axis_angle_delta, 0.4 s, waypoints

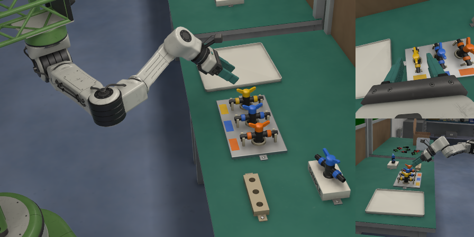R 806 -374 956, 65 -38 -66, -51 -86 0, 60. Base. Camera -158 -1506 1886, 43 68 -60, 80 -59 -8

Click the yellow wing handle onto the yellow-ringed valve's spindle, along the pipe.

done
